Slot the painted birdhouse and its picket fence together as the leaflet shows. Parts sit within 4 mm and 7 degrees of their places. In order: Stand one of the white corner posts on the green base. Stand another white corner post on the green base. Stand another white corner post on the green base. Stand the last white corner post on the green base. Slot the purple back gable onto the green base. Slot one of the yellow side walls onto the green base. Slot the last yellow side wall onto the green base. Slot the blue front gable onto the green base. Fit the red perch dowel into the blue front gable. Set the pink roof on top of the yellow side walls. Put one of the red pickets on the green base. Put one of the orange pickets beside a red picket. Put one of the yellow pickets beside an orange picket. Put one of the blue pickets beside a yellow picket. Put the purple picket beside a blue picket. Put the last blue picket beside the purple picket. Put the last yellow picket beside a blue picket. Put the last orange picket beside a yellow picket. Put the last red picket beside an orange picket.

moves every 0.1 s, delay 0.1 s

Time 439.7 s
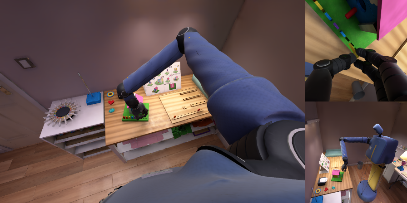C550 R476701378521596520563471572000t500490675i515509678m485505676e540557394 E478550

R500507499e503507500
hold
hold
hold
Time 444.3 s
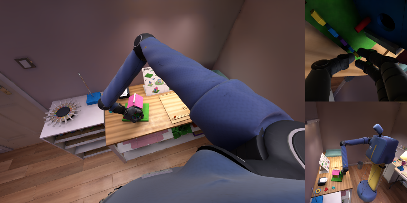C550 R470710379554581521552448568003t500486675i515512678m485509676e491558381 E478550

Rt500498501
Rt500500501m500504501
hold
hold
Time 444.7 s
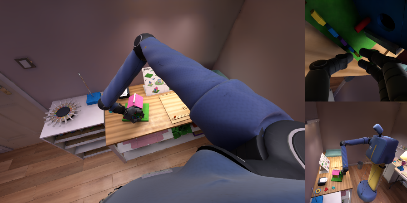C550 R470710379554581521552448568012t500482676i515516678m485516678e491558381 E478550

hold
hold
hold
R500487498e494485498
R503475497e492469498
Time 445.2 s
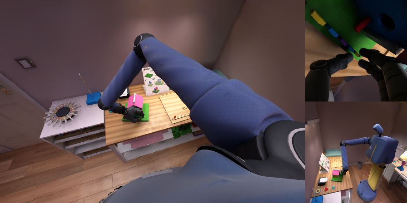C550 R470710379554581521552448568012t500482677i515516678m485516678e491558381 E478550

R517473498500499500500e507467504
R536479500499497500500e533480515
R551482502497494500500e549484520
R559485503496492500500
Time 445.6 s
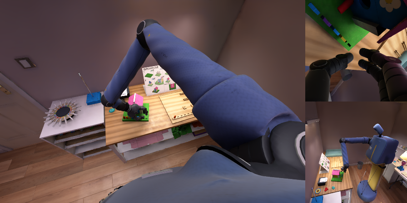C550 R481700380553582522550449570012t500482677i515516678m485516678e496546384 E478550

R562489502496491500500
R562490501497491499500
R561494501497491499500
R561498501496491499500
